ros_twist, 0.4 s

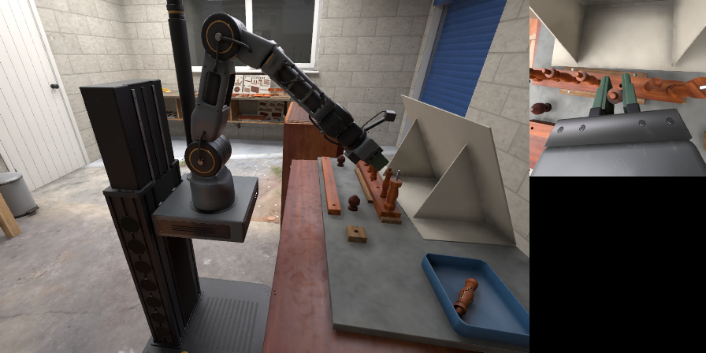R 557 13 126, 75 16 -64, 21 -98 1, 16. Base. Camera 316 -665 398, -11 89 -44, 99 13 0

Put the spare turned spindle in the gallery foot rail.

twist: {linear: {x: 0.049, y: 0.014, z: -0.036}, angular: {x: 0.01, y: -0.01, z: -0.02}}
gripper: {position: 0.000}
cmd_vel: {linear: {x: 0.000, y: 0.000}, angular: {z: 0.000}}
